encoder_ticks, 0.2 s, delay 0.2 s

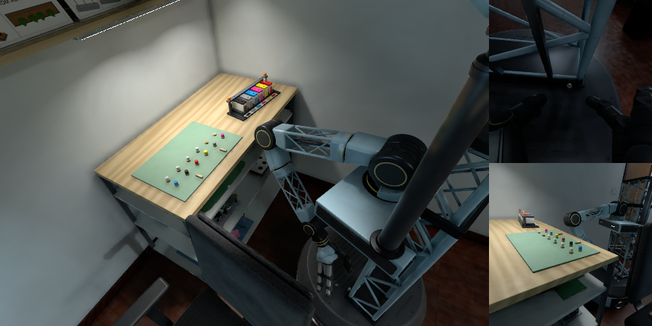R joints -11 97 12 128 2 -1 -79, 35 133 360, -71 2 -70, 0 100 4, 71, tips 0 -56 176, 30 119 162, 0 38 178, -30 119 162. Torso joints 366. Base. Camera -126 684 1606, 60 -38 -70, -61 -79 -9
1919,3156,2183,3503,2074,2037,1150,71,0,-56,176,30,119,162,0,38,178,-30,119,162,366,0,0,2048

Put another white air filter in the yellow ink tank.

1924,3185,2183,3485,2066,2039,1146,40,0,-39,176,30,124,157,0,23,178,-30,124,156,366,0,0,2048
